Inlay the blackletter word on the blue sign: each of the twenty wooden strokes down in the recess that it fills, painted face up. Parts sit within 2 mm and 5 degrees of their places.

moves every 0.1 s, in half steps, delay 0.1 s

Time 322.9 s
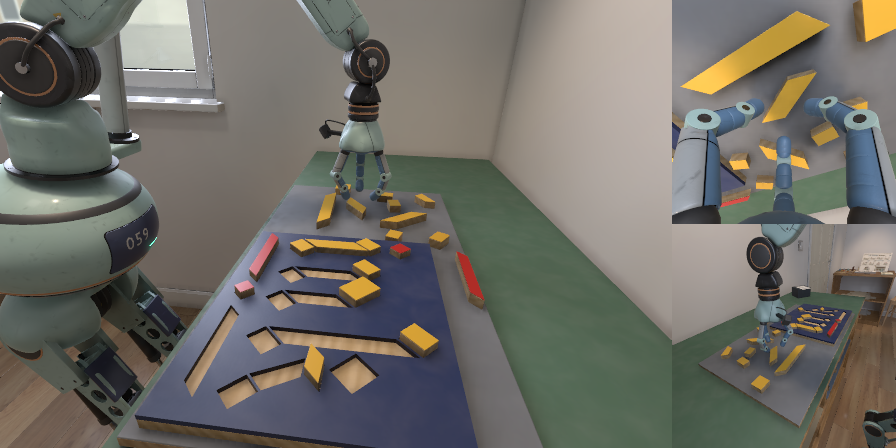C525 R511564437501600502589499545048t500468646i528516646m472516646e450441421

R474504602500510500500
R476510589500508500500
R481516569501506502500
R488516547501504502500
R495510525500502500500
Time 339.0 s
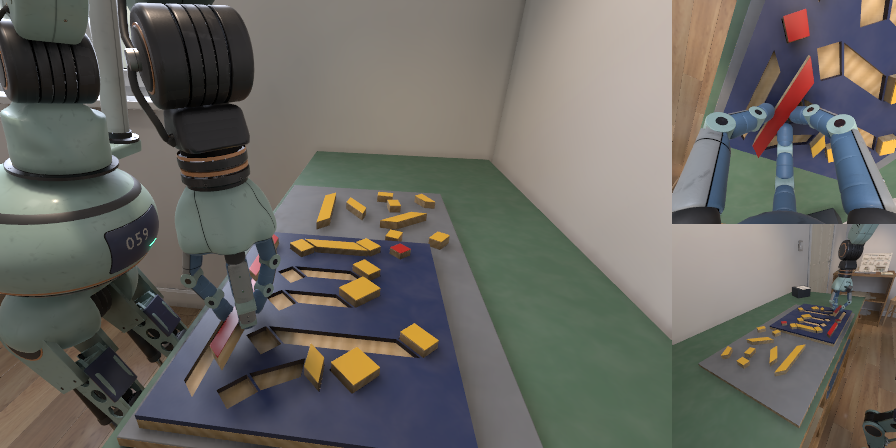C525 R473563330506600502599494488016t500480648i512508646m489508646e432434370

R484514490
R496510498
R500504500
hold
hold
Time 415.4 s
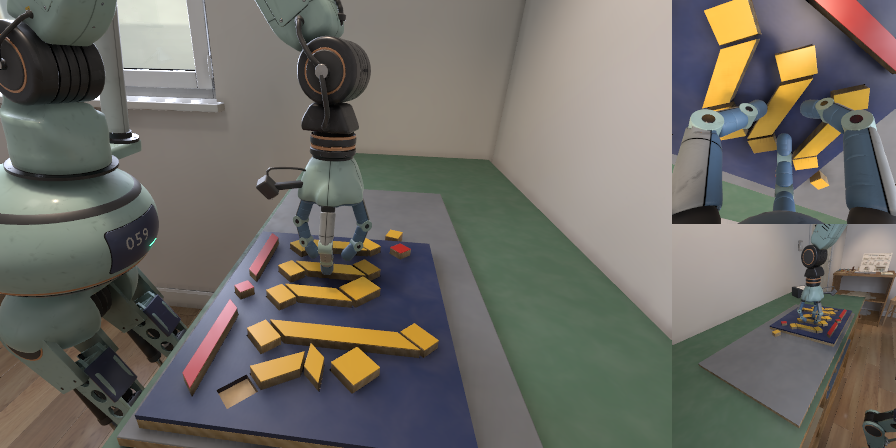C525 R499566367498600498507502600041t500471646i525514646m476514646e446438389

R564496569503458500500
R575502581503450500500
R580502587502448499500
R573508582503452497500
R567514575503456497500
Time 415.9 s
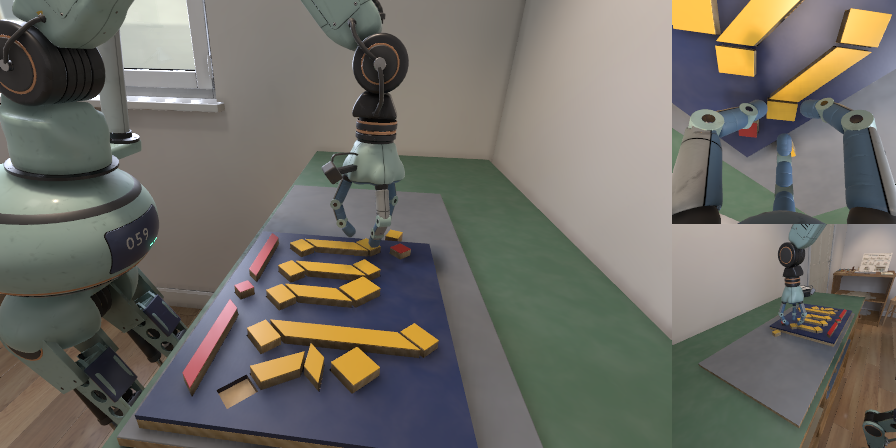C525 R516565386498600498469501595041t500471646i525514646m475514646e453443397

R547516552503468497500
R530514532502480499500
R513506512502492499500
hold
R500500500
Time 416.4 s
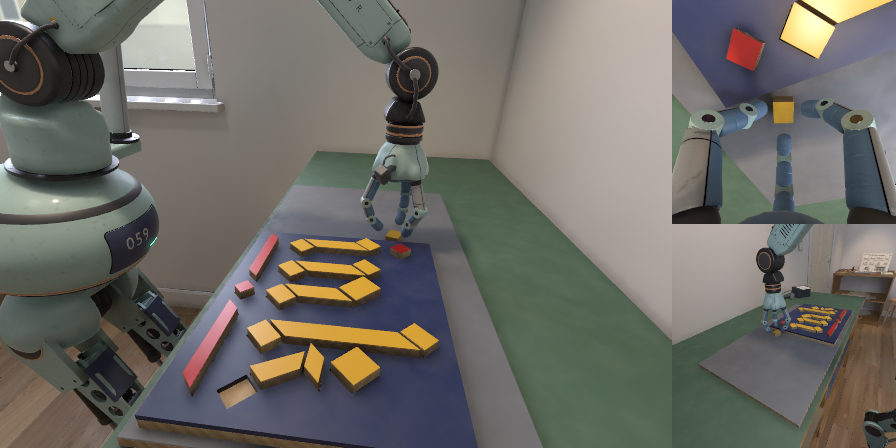C525 R527568399499600500445500584041t500471646i525514646m475514646e460451402

hold
Rt500504500i497499500m503498500
R500506500t500502500i498499500m502498500
R499514498500498500500t500503500
R499518498t500502499i498499499m502499499
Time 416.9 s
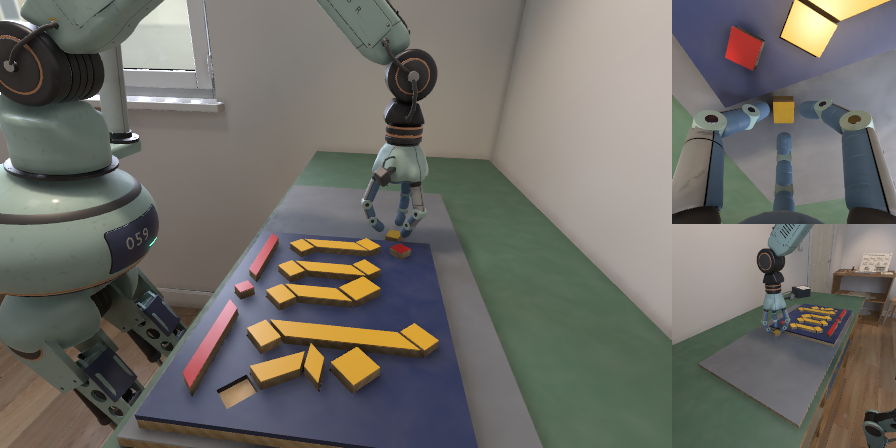C525 R527569399500600500445500583037t500474646i523513646m477513646e460451402

R500518500t500501500i499499500m501500500
R500514500t500502499i497498499m503499499
R500508500t500503499i497498499m504498499
R500504500i497498499
Rt500499501i501500501m499500501
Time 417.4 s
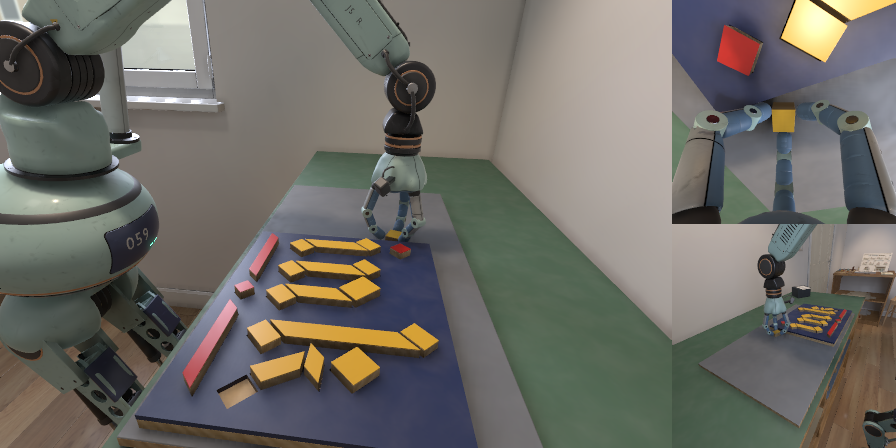C525 R527573399500600500444500583029t500477645i520511645m481511645e461453402

Rt500501500i498499500m501499500
Ri499499500
Rt500503501i498499501m502499501
Ri498499501m502499501
Rt500498501i502501501m502499501
Rt500497500m501499500
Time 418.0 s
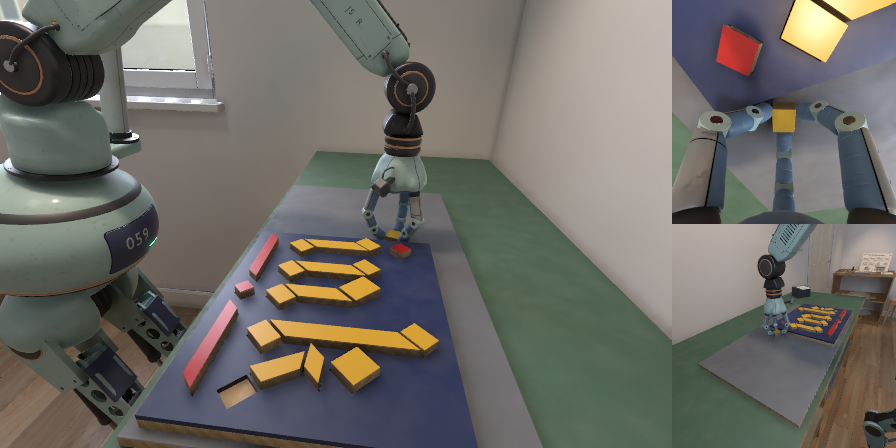C525 R527573399500600500444500583028t500478647i519511647m481511647e461453402

Rt500504498i496498498m504498498
Rt500506498i494497498m504498498
hold
Ri497497499m502499499
R500498500
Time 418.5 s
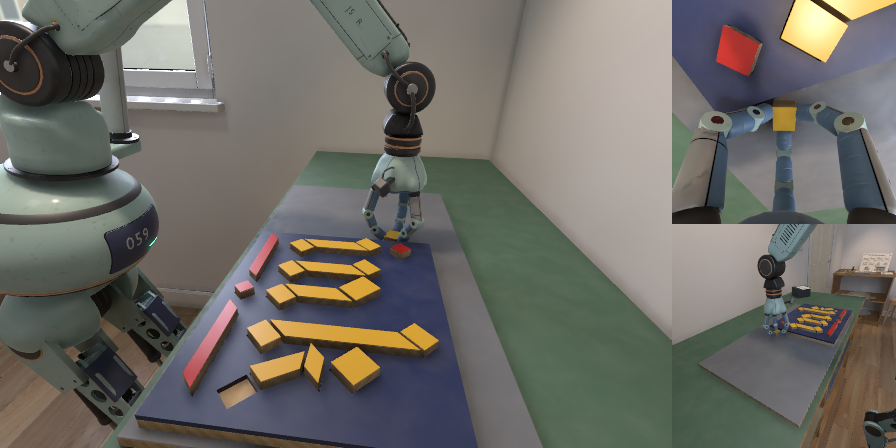C525 R527573399500600500444500583025t500479646i518511646m484509645e461453402

R500488500
R500476497
R496464493500508500500
R490456485500520500500
R484466472501534502500
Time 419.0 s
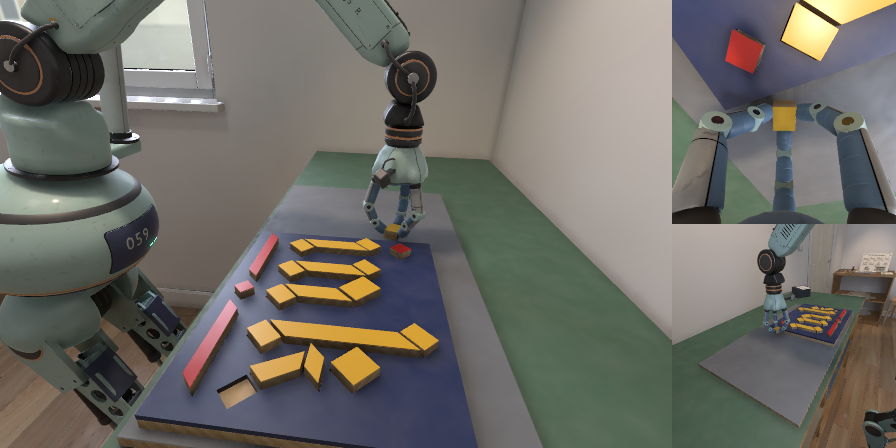C525 R527566398500600500448500586025t500479646i518511646m484509645e458449402

R477484461501546502500
R474496454500554503500
R471500448500558503500
R471500448500560503500
R470500449500562503500i496496498
